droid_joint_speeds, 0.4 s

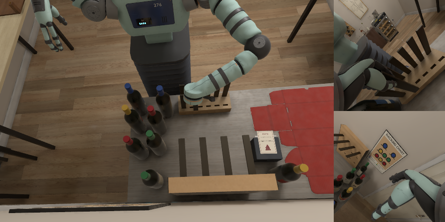R joints 11 143 31 106 157 -87 65, 329 -238 687, 0 0 -100, 100 0 0, 81, tips 13 -10 103, 18 89 104, 3 90 105. L joints 68 49 -81 102 142 -108 -82, 331 164 221, 7 0 -100, 100 0 7, 5, tips 13 -32 105, 17 -49 105, 4 -49 106. Torso joints 405. Base. Camera 797 129 1140, -39 -10 -91, 2 99 -12

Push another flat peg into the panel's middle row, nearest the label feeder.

[0.00, 0.00, 0.00, 0.00, 0.00, 0.00, 0.00, 0.00, 0.000, 0.000, 0.000, 0.000, 0.000, 0.000, 0.000, 0.000, 0.000, -0.16, 0.30, 0.20, 0.32, -0.73, 0.25, -0.07, 1.00, 0.000, 0.000, 0.000, 0.000, 0.000, 0.000, 0.000, 0.000, 0.000, 0.000, 0.000, 0.000, 0.000]
